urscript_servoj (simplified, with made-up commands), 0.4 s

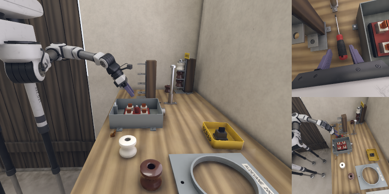R joints -103 100 91 135 107 55 -45, 645 209 73, 57 5 -82, 8 -100 0, 52. Torso joints 608. Base. Camera 706 -598 330, 2 94 -33, 100 -2 1
servoj([-1.7972, 1.7491, 1.5859, 2.3488, 1.8681, 0.9660, -0.7824])
rq_move(135)
set_torso([0.608])
set_base([0.000, 0.000, 0.0000])

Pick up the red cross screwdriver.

servoj([-1.7916, 1.7419, 1.6009, 2.3495, 1.8894, 0.9659, -0.7933])
set_base([0.000, 0.000, 0.0002])
